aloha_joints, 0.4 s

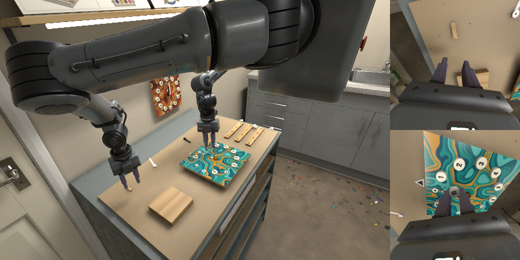R joints 67 19 -103 97 -67 -16 51, 339 -28 94, -13 11 -99, -91 -40 7, 23. L joints 83 50 -121 92 -54 -6 -69, 451 338 103, 0 0 -100, -36 -93 0, 36. Torso joints 769. Base. Camera -86 584 633, 55 -66 -52, -79 -61 -7
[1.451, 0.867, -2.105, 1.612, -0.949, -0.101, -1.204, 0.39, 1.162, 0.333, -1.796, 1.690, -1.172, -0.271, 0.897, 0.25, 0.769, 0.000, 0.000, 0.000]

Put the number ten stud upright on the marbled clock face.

[1.449, 0.867, -2.104, 1.611, -0.946, -0.101, -1.204, 0.39, 1.166, -0.025, -1.836, 1.444, -1.247, -0.335, 1.279, 0.00, 0.769, 0.000, 0.000, 0.000]
